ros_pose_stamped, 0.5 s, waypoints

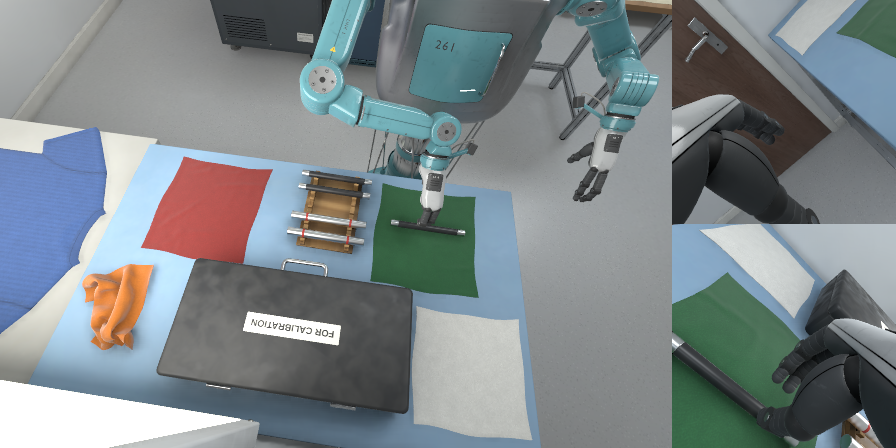R 441 -20 922, -1 0 -100, 100 -2 -1, 28, tips 15 26 125, 21 68 125, 4 68 125. L 310 350 980, -2 0 -100, -100 0 2, 96, tips 15 12 123, 21 -106 124, 4 -106 125. Base. Camera 905 -213 1683, -46 -3 -89, -14 99 3
right_pose: {position: {x: 0.4406, y: -0.0202, z: 0.9217}, orientation: {x: -0.713, y: -0.701, z: 0.001, w: 0.003}}
right_gripper: {position: 0.0278}
right_thumb: {thumb_x: 0.0150, thumb_y: 0.0255, thumb_z: 0.1247}
right_index: {index_x: 0.0210, index_y: 0.0683, index_z: 0.1251}
right_middle: {middle_x: 0.0043, middle_y: 0.0682, middle_z: 0.1253}
left_pose: {position: {x: 0.3103, y: 0.3497, z: 0.9804}, orientation: {x: 0.707, y: -0.707, z: -0.005, w: 0.007}}
left_gripper: {position: 0.0960}
left_thumb: {thumb_x: 0.0151, thumb_y: 0.0120, thumb_z: 0.1231}
left_index: {index_x: 0.0212, index_y: -0.1056, index_z: 0.1242}
left_middle: {middle_x: 0.0041, middle_y: -0.1062, middle_z: 0.1253}
base: {forward: 0.0000, left: 0.0000, turn_left: 0.000}

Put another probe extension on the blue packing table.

right_pose: {position: {x: 0.3977, y: -0.1925, z: 0.9295}, orientation: {x: -0.713, y: -0.701, z: 0.024, w: 0.023}}
right_gripper: {position: 0.0277}
right_thumb: {thumb_x: 0.0150, thumb_y: 0.0245, thumb_z: 0.1247}
right_index: {index_x: 0.0210, index_y: 0.0682, index_z: 0.1251}
right_middle: {middle_x: 0.0043, middle_y: 0.0692, middle_z: 0.1253}
left_pose: {position: {x: 0.3103, y: 0.3495, z: 0.9805}, orientation: {x: 0.707, y: -0.707, z: -0.005, w: 0.007}}
base: {forward: 0.0000, left: -0.0001, turn_left: 0.000}
